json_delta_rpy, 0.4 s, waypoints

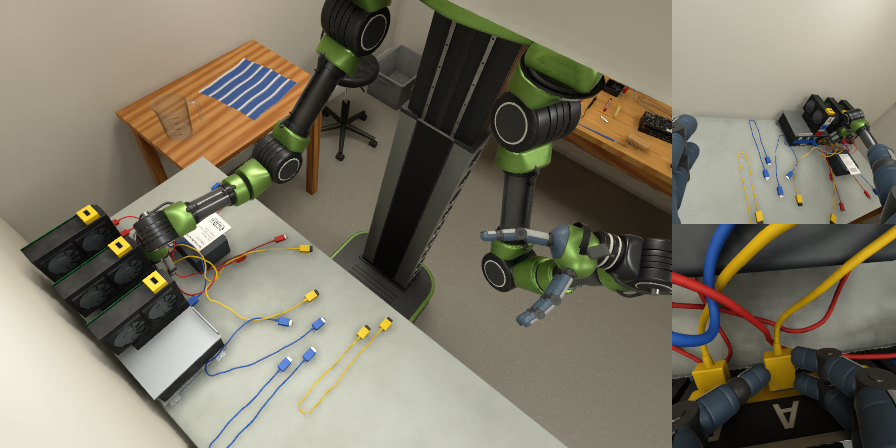R 682 -339 912, 11 9 -99, 2 100 9, 15, tips 0 -19 143, 12 13 145, -12 14 146. L 366 351 1346, 81 -50 -29, -40 -85 34, 126, tips 0 75 145, 12 -74 147, -12 -74 147. Base. Camera 810 294 1934, -46 -31 -83, -65 76 7

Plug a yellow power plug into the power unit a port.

{"right": {"position": {"x": 0.7, "y": 0.4, "z": 0.1}, "rotation": {"roll": -0.1, "pitch": 0.0, "yaw": -0.5}, "grip": 0.00, "thumb": {"thumb_x": 0.0, "thumb_y": 31.0, "thumb_z": -16.3}, "index": {"index_x": 0.0, "index_y": -23.4, "index_z": -11.2}, "middle": {"middle_x": 0.0, "middle_y": -26.3, "middle_z": -13.1}}, "left": {"position": {"x": 2.1, "y": 0.0, "z": -0.5}, "rotation": {"roll": 0.0, "pitch": 0.1, "yaw": 0.0}}, "base": {"forward": 0.9, "left": -0.1, "turn_left": 0.0}}
